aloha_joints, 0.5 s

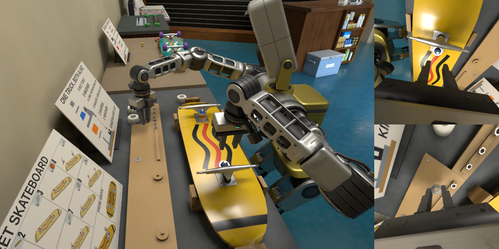R joints 109 9 -110 53 115 -88 79, 566 -79 89, 0 0 -100, -63 -77 0, 24. L joints 149 76 -109 123 -48 100 -30, 282 257 204, 3 -26 -96, 99 11 0, 29. Torso joints 270. Base. Camera 432 802 645, -4 -83 -56, -100 6 -1
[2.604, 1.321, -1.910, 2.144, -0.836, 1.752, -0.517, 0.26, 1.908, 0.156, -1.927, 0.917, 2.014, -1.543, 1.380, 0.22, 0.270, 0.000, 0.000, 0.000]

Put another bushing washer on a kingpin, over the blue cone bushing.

[2.604, 1.322, -1.910, 2.145, -0.836, 1.751, -0.517, 0.26, 2.094, 0.367, -1.879, 1.304, 2.119, -1.555, 1.773, 0.00, 0.271, 0.000, 0.000, 0.000]
